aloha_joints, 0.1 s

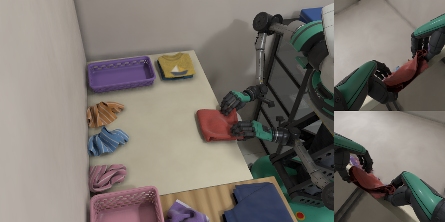R joints 74 78 -120 131 -85 -61 136, 435 -156 776, 78 36 -52, 47 23 85, 3, tips 15 37 125, 20 55 127, 3 54 127, -13 49 122, -28 49 109. L joints 51 34 -98 122 -64 -79 97, 434 -35 771, 82 -22 -53, -51 14 -85, 51, tips 15 -13 124, 21 -78 125, 4 -79 125, -12 -79 121, -28 -81 109. Torso joints 149. Base. Camera 899 788 1772, -14 -71 -69, -98 20 0
[0.897, 0.598, -1.711, 2.124, -1.116, -1.385, 1.690, 0.53, 0.015, -0.013, 0.124, 0.021, -0.078, 0.125, 0.004, -0.079, 0.125, -0.012, -0.079, 0.121, -0.028, -0.081, 0.109, 1.287, 1.353, -2.090, 2.283, -1.479, -1.065, 2.368, 0.03, 0.015, 0.037, 0.125, 0.020, 0.055, 0.127, 0.003, 0.054, 0.127, -0.013, 0.049, 0.122, -0.028, 0.049, 0.109, 0.149, 0.000, 0.000, 0.000]

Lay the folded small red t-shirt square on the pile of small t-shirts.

[0.894, 0.606, -1.713, 2.137, -1.120, -1.388, 1.685, 0.35, 0.015, -0.024, 0.124, 0.021, -0.068, 0.125, 0.004, -0.070, 0.125, -0.012, -0.069, 0.121, -0.028, -0.071, 0.109, 1.286, 1.352, -2.090, 2.282, -1.476, -1.064, 2.368, 0.00, 0.018, 0.065, 0.114, 0.020, 0.038, 0.120, 0.004, 0.045, 0.123, -0.013, 0.047, 0.122, -0.027, 0.050, 0.109, 0.149, 0.000, 0.000, 0.000]
